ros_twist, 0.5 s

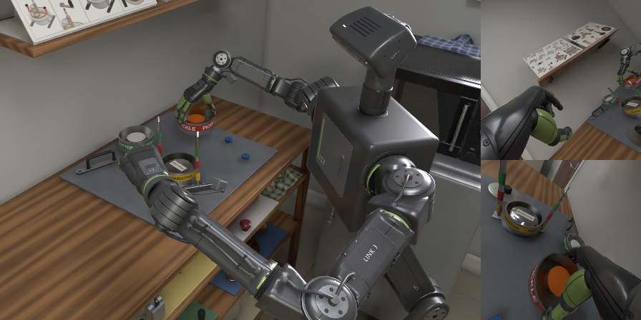R 316 -616 108, 0 0 -100, 97 26 0, 96, tips 15 -18 120, 21 111 121, 4 111 123, -13 108 121, -28 103 103. L 541 10 343, 18 -68 -71, -19 68 -71, 23, tips 15 -20 125, 15 -74 125, 6 -43 74, -9 -40 66, -21 -39 60. Base. Camera 571 844 933, -23 -80 -56, -97 25 5

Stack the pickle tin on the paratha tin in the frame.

right_twist: {linear: {x: 0.030, y: 0.198, z: 0.051}, angular: {x: -0.01, y: -0.01, z: 0.38}}
right_gripper: {position: 0.096}
right_thumb: {thumb_x: -0.001, thumb_y: -0.001, thumb_z: -0.002}
right_index: {index_x: 0.000, index_y: 0.000, index_z: 0.000}
right_middle: {middle_x: 0.000, middle_y: 0.000, middle_z: 0.000}
right_ring: {ring_x: 0.001, ring_y: -0.003, ring_z: 0.001}
right_little: {little_x: 0.000, little_y: 0.000, little_z: 0.000}
left_twist: {linear: {x: 0.000, y: 0.000, z: 0.000}, angular: {x: 0.00, y: 0.00, z: 0.00}}
left_gripper: {position: 0.023}
left_thumb: {thumb_x: 0.000, thumb_y: 0.000, thumb_z: 0.000}
left_index: {index_x: 0.000, index_y: 0.000, index_z: 0.000}
left_middle: {middle_x: 0.000, middle_y: 0.000, middle_z: 0.000}
left_ring: {ring_x: 0.000, ring_y: 0.000, ring_z: 0.000}
left_little: {little_x: 0.000, little_y: 0.000, little_z: 0.000}
cmd_vel: {linear: {x: 0.000, y: 0.000}, angular: {z: 0.000}}
